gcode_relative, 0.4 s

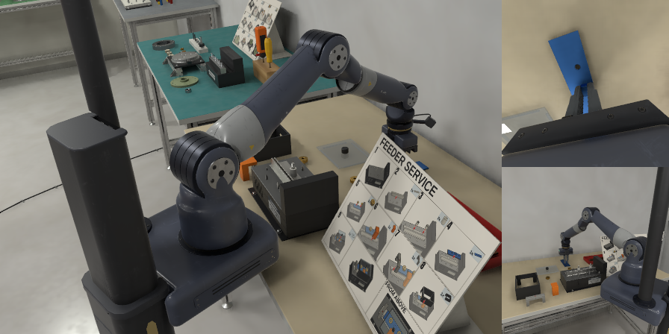R 679 -39 868, 0 0 -100, -39 -92 0, 11. Base. Camera -449 -792 1629, 54 69 -48, 75 -66 -10

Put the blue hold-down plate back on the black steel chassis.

G91 G1 X-7.1 Y2.1 Z47.7 A0.0 B0.1 C3.5 S0.0
